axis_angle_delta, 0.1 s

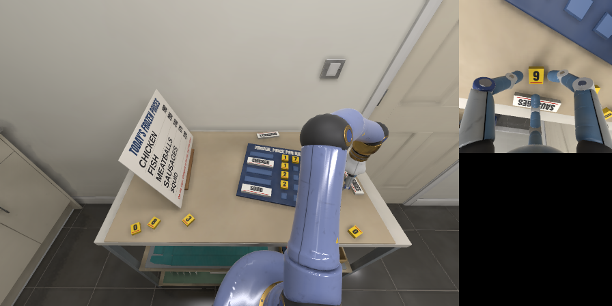R 485 -295 52, 0 0 -100, 96 -28 0, 48, tips 0 -32 146, 27 16 147, -28 16 146. Base. Camera 21 152 682, 70 1 -71, 1 -100 0

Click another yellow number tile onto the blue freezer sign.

position: 0.1 0.0 -1.6; rotation: 0.46 0.48 -0.75 0.2; index: 0.0 0.0 0.0; middle: 0.0 0.0 0.0
